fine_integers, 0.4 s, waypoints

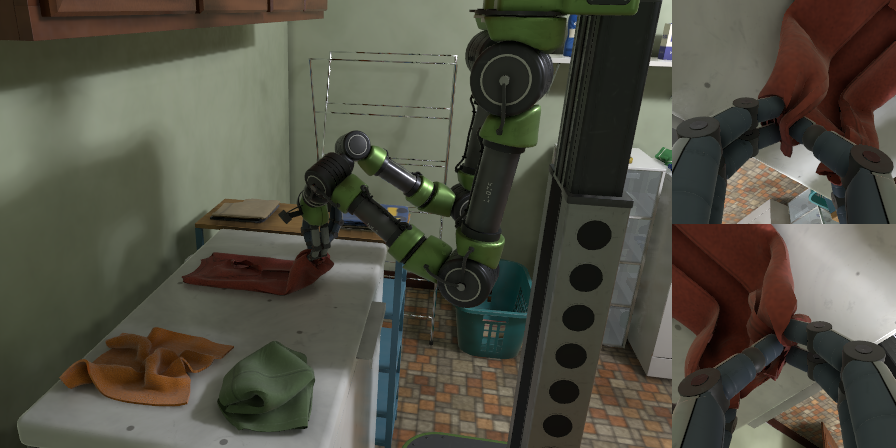R 460 -49 958, 3 11 -99, -66 -74 -11, 0, tips 0 -9 146, 12 7 147, -12 7 147. L 463 48 957, 3 -12 -99, 62 -78 11, 0, tips 0 8 143, 12 -8 145, -12 -7 145. Base. Camera 184 1230 1496, 18 -92 -36, -98 -19 2
46037,-4870,95806,-28280,10674,139,0,0,-938,14554,1152,735,14689,-1151,704,14702,46272,4777,95711,28489,9910,-243,0,0,771,14277,1152,-804,14494,-1151,-724,14512,0,0,0

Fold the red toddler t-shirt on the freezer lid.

46795,-4909,96474,-28180,10627,77,0,0,687,13742,1152,-556,14086,-1151,-616,14108,47057,4786,96355,28469,9898,-124,0,0,-39,13937,1152,-54,14241,-1152,0,14217,11,0,-2
